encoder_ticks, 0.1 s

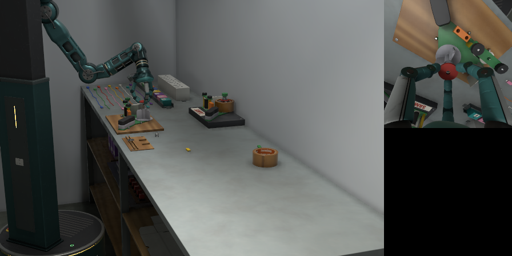R joints 56 25 96 -41 -104 -121, 264 -404 910, -1 -1 -100, 66 75 -1, 35, tips 0 -26 152, 23 13 152, -21 12 152. Torso joints 695. Base. Camera -2024 -1818 1526, 86 43 -27, 45 -89 0
2688,2336,3135,1584,860,669,35,0,-26,152,23,13,152,-21,12,152,695,0,0,2048

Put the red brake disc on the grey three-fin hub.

2688,2331,3125,1586,872,680,20,0,-16,148,12,4,147,-9,6,147,695,0,0,2048
